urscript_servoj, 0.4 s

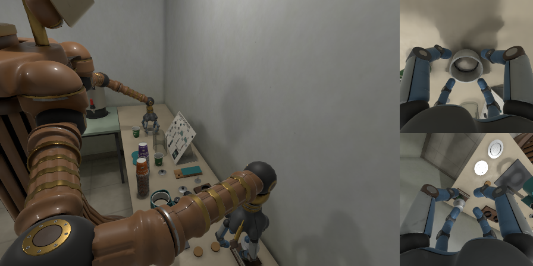R joints 88 92 -94 103 91 -85 -66, 549 -622 349, 0 0 -100, 16 99 0, 56, tips 0 -38 179, 37 0 179, 1 38 179, -38 0 179. L joints 84 78 -118 77 83 -60 -136, 519 720 47, 0 0 -100, 70 72 0, 98, tips 0 59 179, 59 0 179, 0 -58 179, -58 0 179. Torso joints 426. Base. Camera 237 -869 948, 40 77 -50, 91 -40 10
servoj([1.5371, 1.6022, -1.6443, 1.7974, 1.5820, -1.4906, -1.1514]) # right
rq_move(182) # right
set_thumb([0.000, -0.038, 0.179]) # right
set_index([0.037, 0.000, 0.179]) # right
set_middle([0.001, 0.038, 0.179]) # right
set_ring([-0.038, 0.000, 0.179]) # right
servoj([1.4660, 1.3602, -2.0645, 1.3517, 1.4505, -1.0472, -2.3725]) # left
rq_move(128) # left
set_thumb([0.000, 0.059, 0.179]) # left
set_index([0.059, 0.000, 0.179]) # left
set_middle([0.000, -0.058, 0.179]) # left
set_ring([-0.058, 0.000, 0.179]) # left
set_torso([0.426])
set_base([0.000, 0.000, 0.0000])

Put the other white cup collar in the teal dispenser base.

set_index([0.038, 0.000, 0.179]) # right
servoj([1.4669, 1.3602, -2.0651, 1.3533, 1.4488, -1.0460, -2.3705]) # left
rq_move(143) # left
set_thumb([0.000, 0.053, 0.179]) # left
set_index([0.054, 0.000, 0.179]) # left
set_middle([0.000, -0.053, 0.179]) # left
set_ring([-0.053, 0.000, 0.179]) # left
set_base([0.000, 0.000, -0.0002])
